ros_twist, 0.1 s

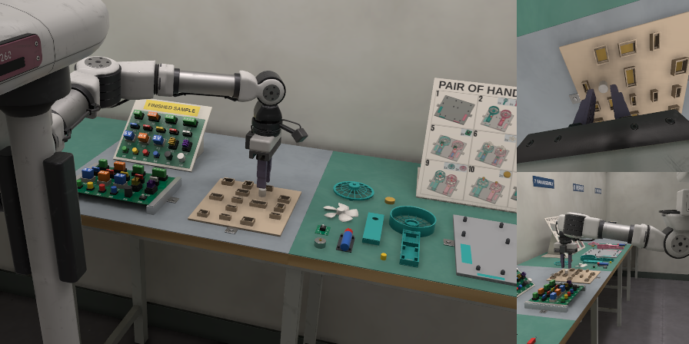R 755 -301 847, 0 1 -100, -100 4 0, 26. Camera -449 -550 1427, 89 19 -41, 23 -97 5

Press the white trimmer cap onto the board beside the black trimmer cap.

twist: {linear: {x: 0.000, y: 0.000, z: 0.000}, angular: {x: 0.00, y: 0.00, z: 0.00}}
gripper: {position: 0.026}
